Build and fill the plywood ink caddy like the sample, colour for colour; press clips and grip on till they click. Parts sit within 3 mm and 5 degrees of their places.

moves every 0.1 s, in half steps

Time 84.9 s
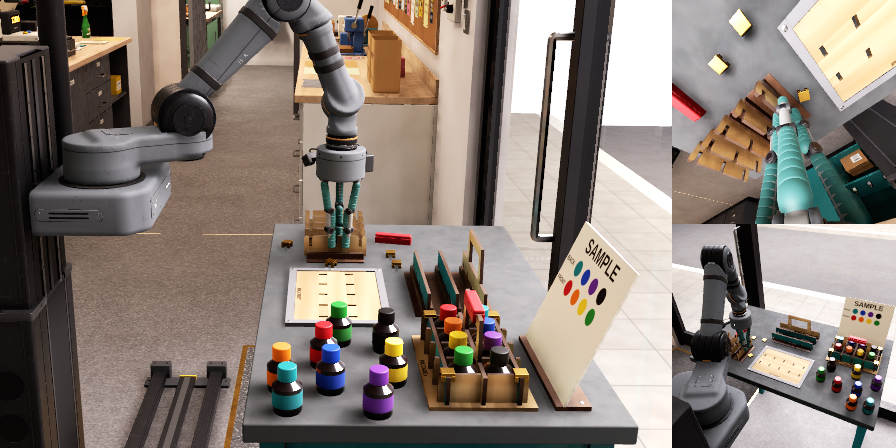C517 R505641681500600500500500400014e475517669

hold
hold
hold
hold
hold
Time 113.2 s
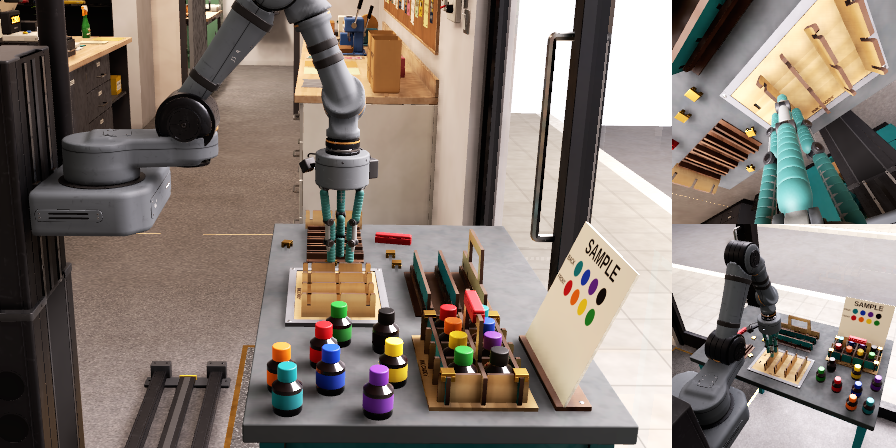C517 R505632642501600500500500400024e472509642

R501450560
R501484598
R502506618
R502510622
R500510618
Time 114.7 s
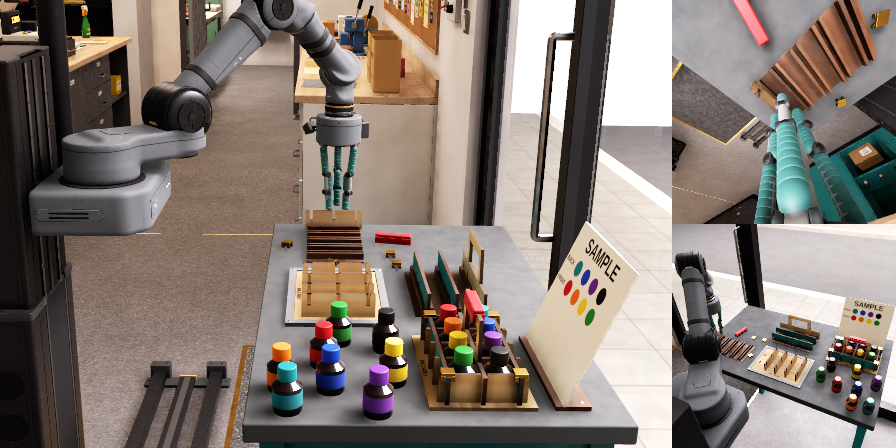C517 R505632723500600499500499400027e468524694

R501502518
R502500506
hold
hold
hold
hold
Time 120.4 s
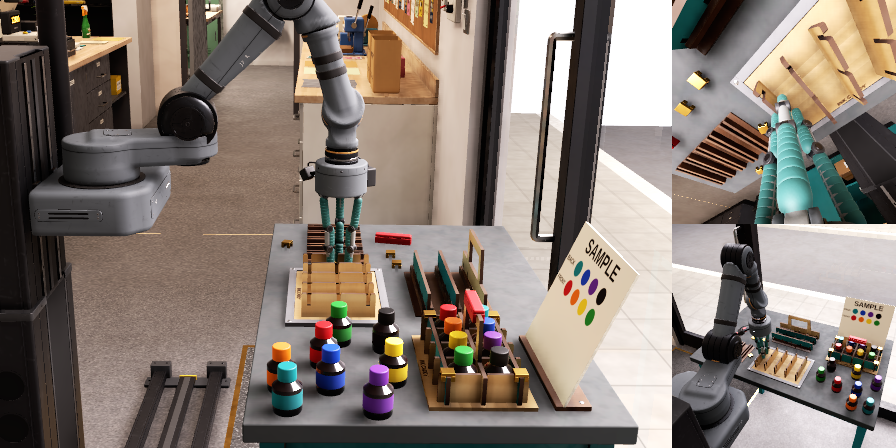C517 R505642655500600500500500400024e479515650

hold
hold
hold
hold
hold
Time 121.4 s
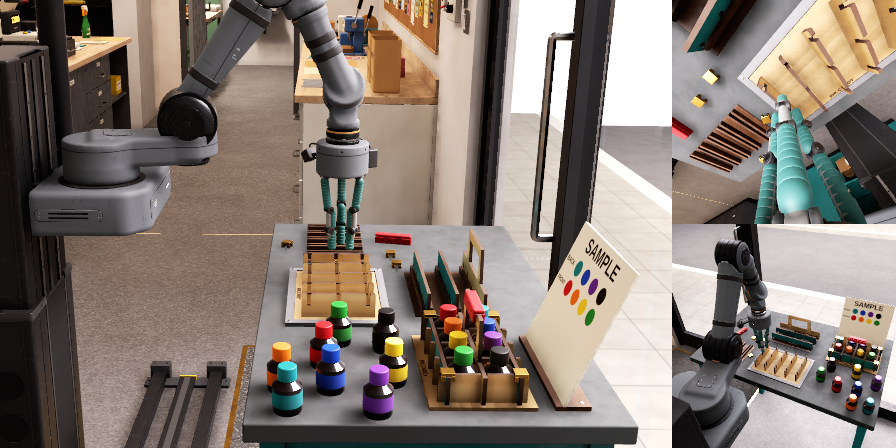C517 R506630654501600500496500400024e472510649

R533452478500538502500
R548486466500556502500
R556508461500566502500
R556512459500568500500
R554512459500566500500
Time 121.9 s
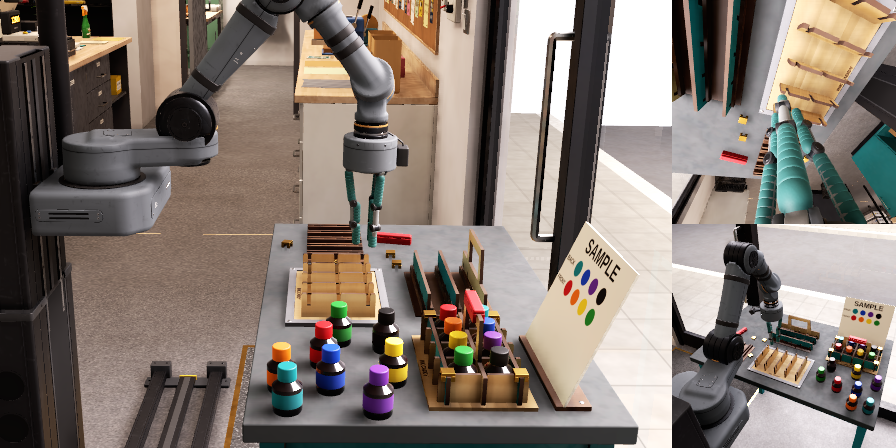C517 R519627645500600501446500416024e475512644

R554514461498566498500
R556514461498566498500
R556514463498566498500
R554514461500566500500
R554514463500564500500
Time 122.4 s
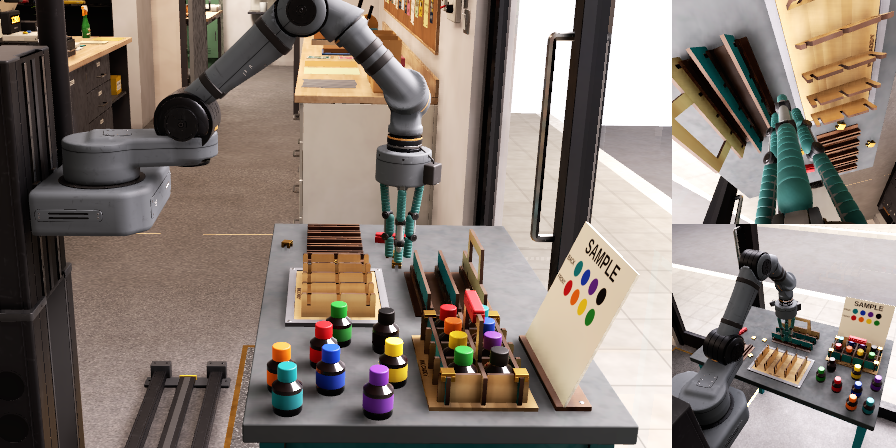C517 R533631634499600501407499463024e486521638

R550512465498560498500
R544510468498552498503
R531506478498538498500
R521504485500524498500
R510502495500510498500
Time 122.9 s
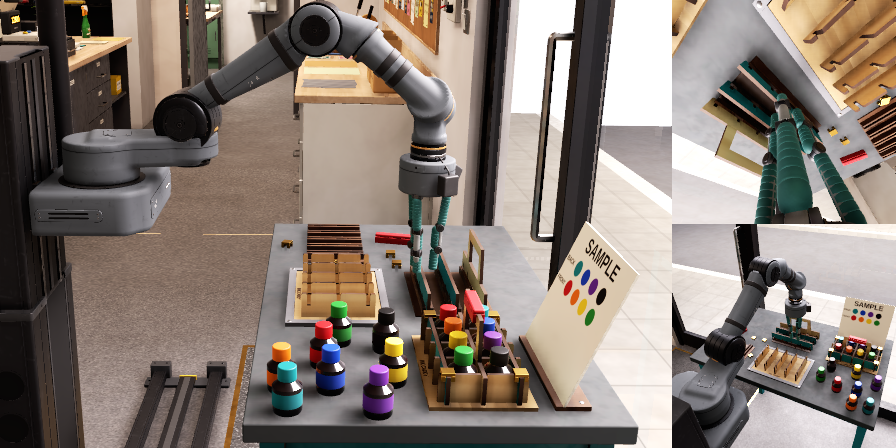C517 R542633628500600500400500500027e492529634

hold
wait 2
R500500500500500500500
hold
hold
R500516500
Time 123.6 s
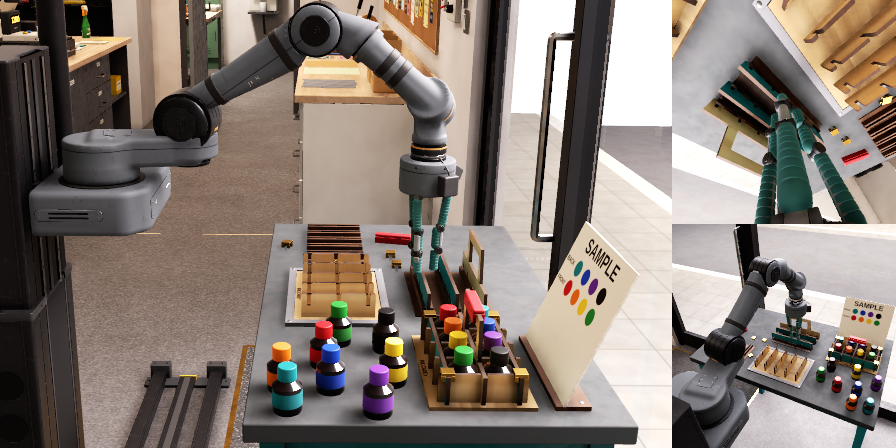C517 R542633628500600500400500500027e492529634

R502530500
R502536500
R500530500500500500473
R500518500
hold
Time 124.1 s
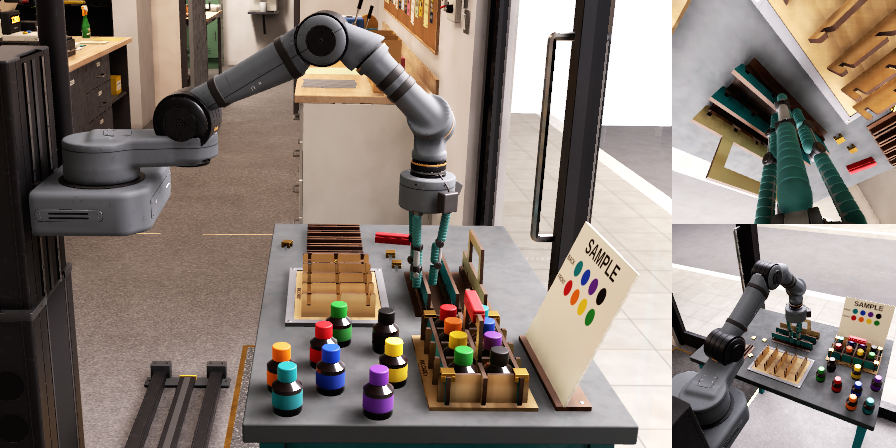C517 R542641628500600500400500500027e495533634

hold
R500500500
hold
hold
hold
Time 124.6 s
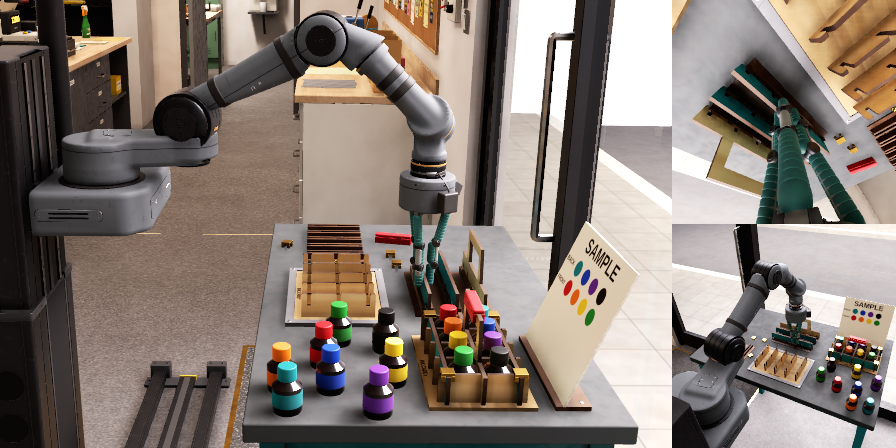C517 R542641628500600500400500500012e495533634

hold
R498474500
R492448500
R458438496
R422446492
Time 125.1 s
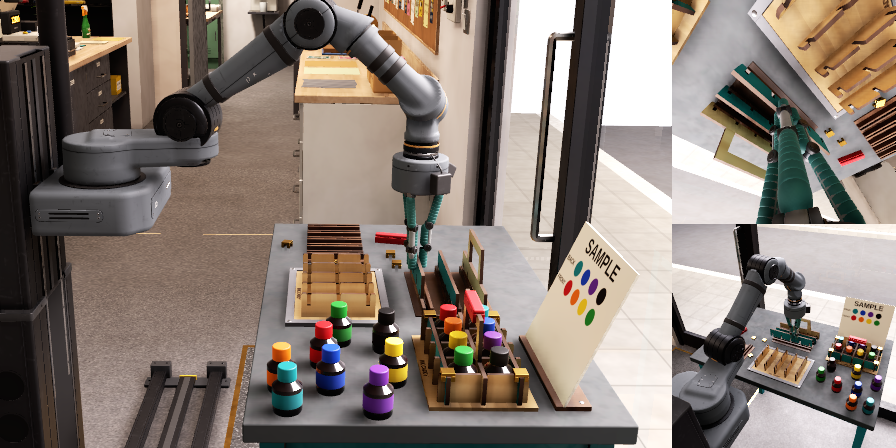C517 R537631627501600500400501500011e490526634

R398460491
R384476492
R382488492
R380492490
R382496490
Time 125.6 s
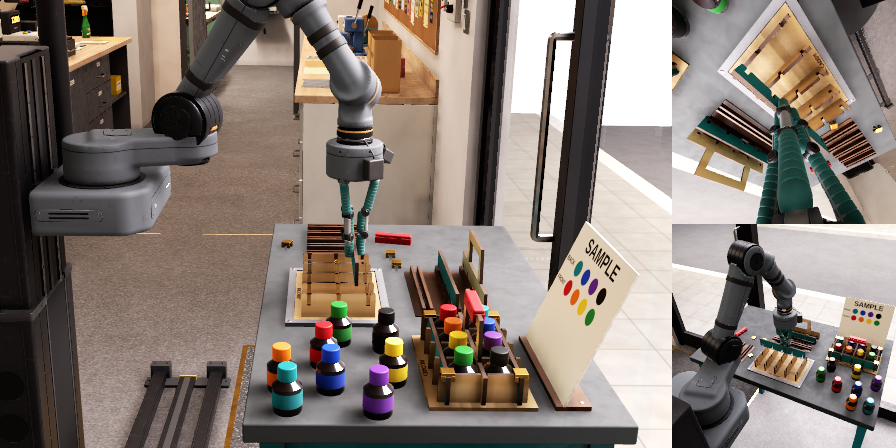C517 R507626625501600500400501500011e470509635

R388498490
R410504493
R438510495
R468514496
R490512497
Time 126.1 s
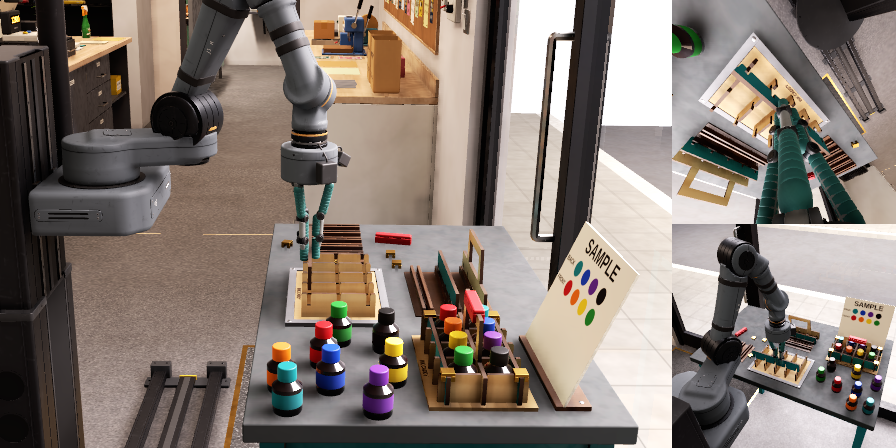C517 R489627623500600500400500500011e459504635

R498506500
hold
hold
hold
hold
R500514500500500498500
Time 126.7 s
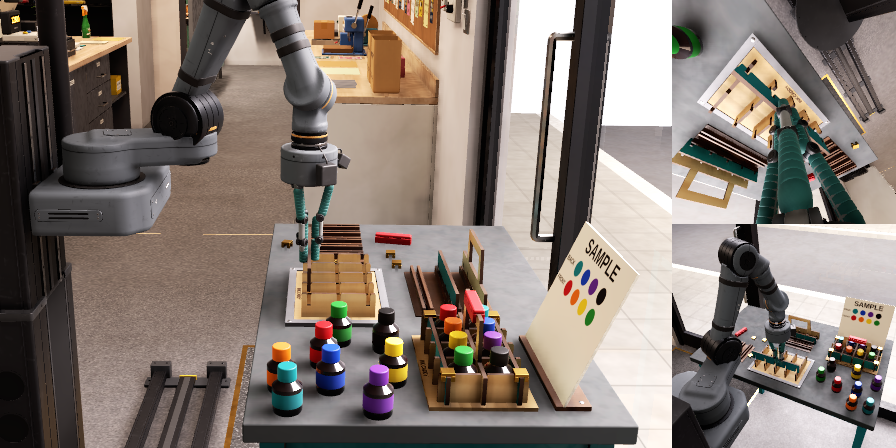C517 R489628623500600500400500500011e460504634

R500526498
R500530500500502498500e520516499
R502526500e518516503
R500516502
hold
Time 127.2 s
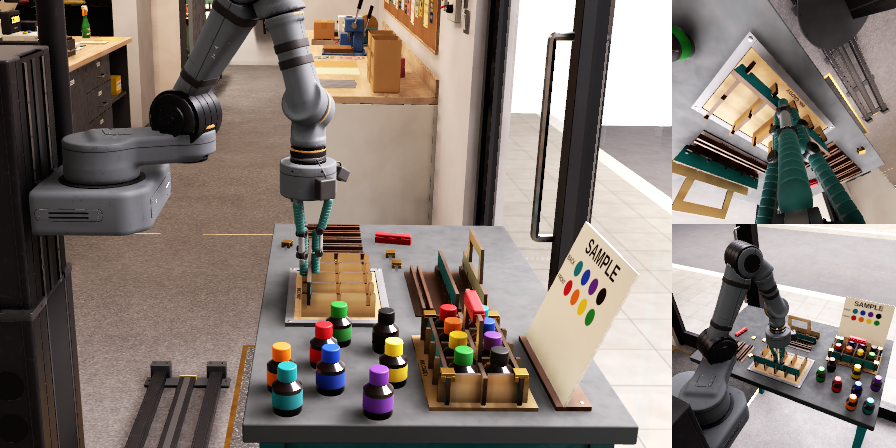C517 R489634623501600500400501501011e465508634

hold
hold
R500500500
hold
hold
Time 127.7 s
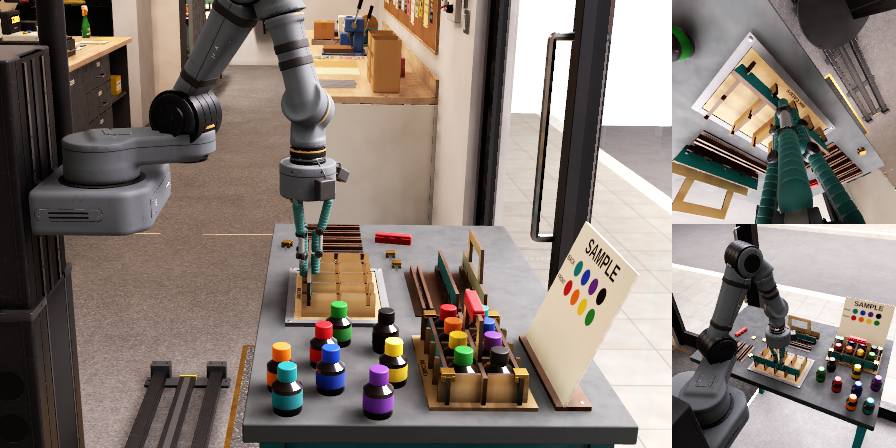C517 R489634623501600500400501500011e465508634

R500502500
R500504500
R500508500
R500512500
R500516500
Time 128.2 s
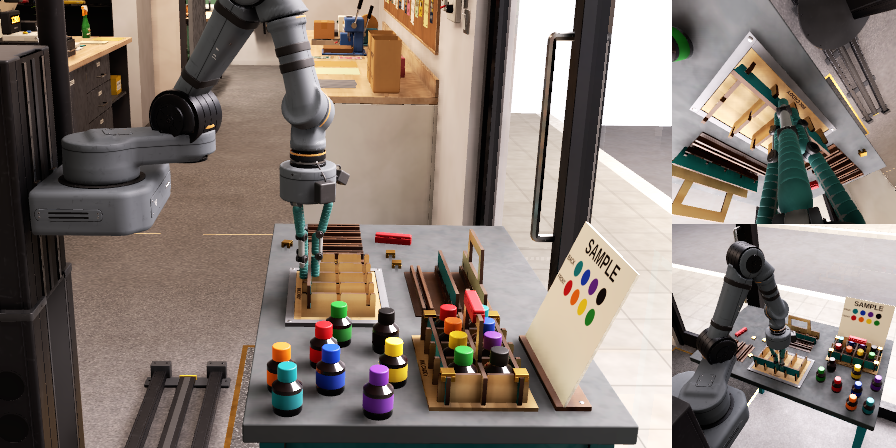C517 R489636623501600500400501500011e466509633

R500520500e508516502
R500520500e508518502
R500516500e510512497
R500508500
hold
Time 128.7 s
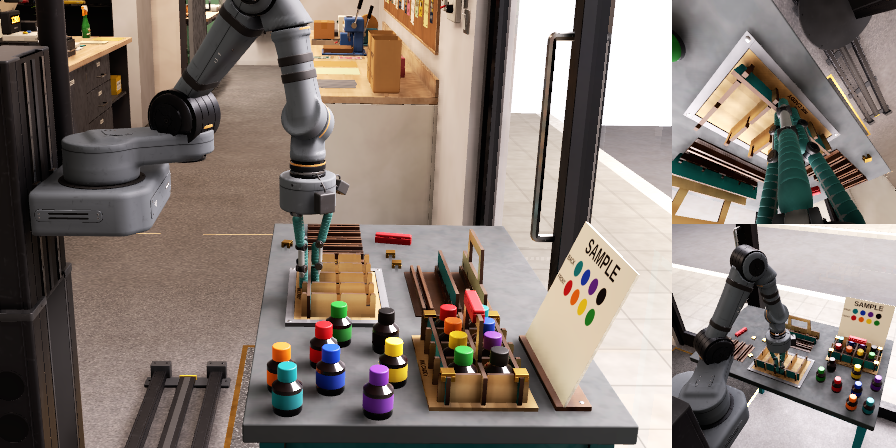C517 R489640623501600500400501501011e469512632

hold
hold
R500500500500500502510
R500500500500500502506
hold
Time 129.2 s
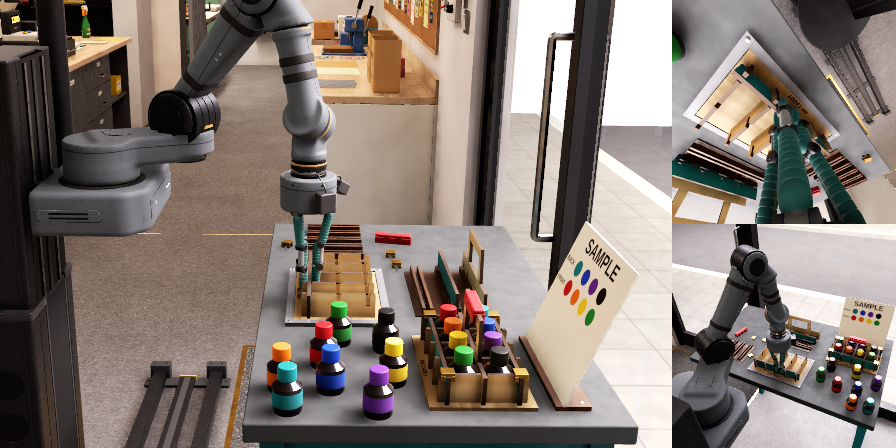C517 R489640623500600500400500500017e469512633

hold
hold
hold
R500494500
R500486500
R498480500
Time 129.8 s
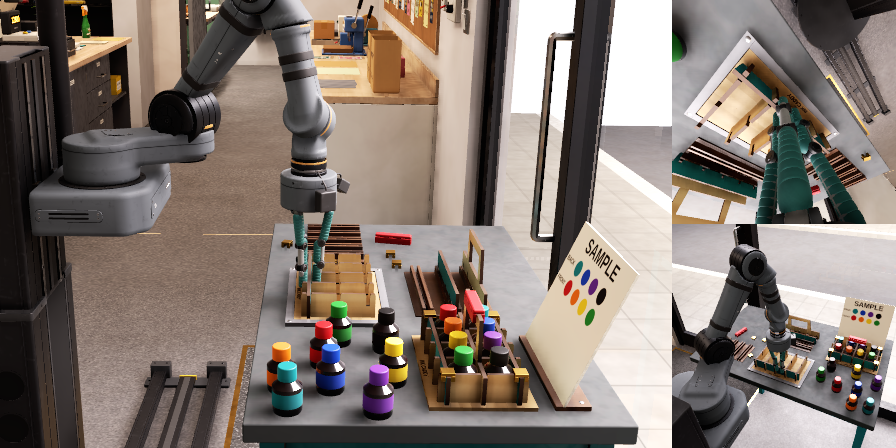C517 R489639623500600500400500500017e468511633

R500474500
R504452500
R516436501
R554452503
R594482505500500500504
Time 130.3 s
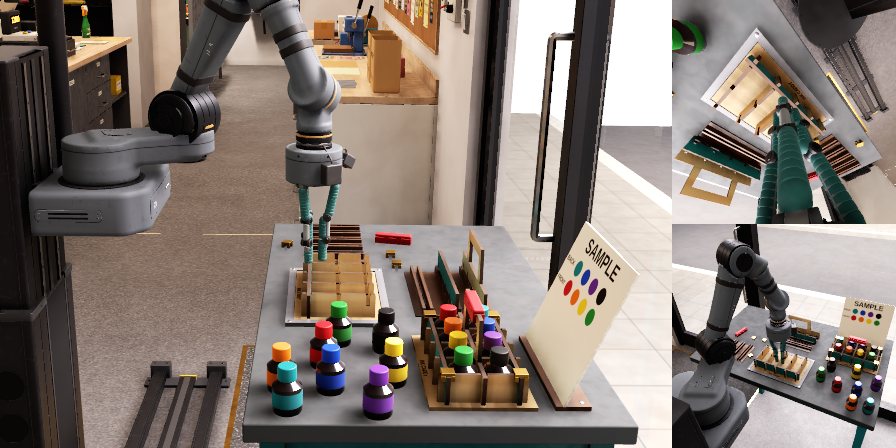C517 R494627623501600500400501500017e461506637

R618504508
R624514508500500500505
R622516508
R622516508
R624516508
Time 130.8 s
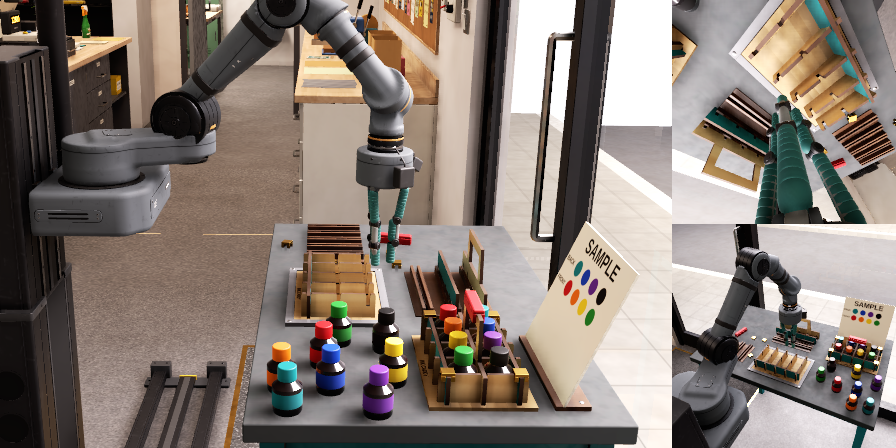C517 R526629626499600499400499500022e481519636

R622516508500498498503
R612516508
R598514507
R570510504
R544506502
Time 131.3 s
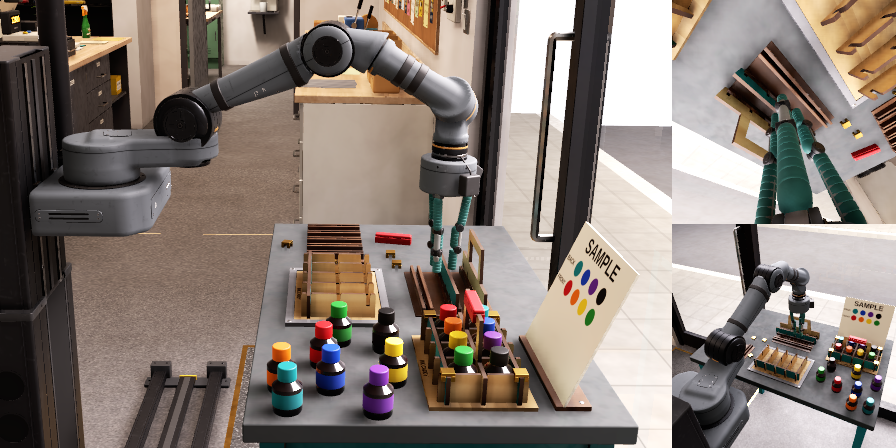C517 R552633628499600499400499500025e498539634

R520502501
hold
R502500500
hold
hold
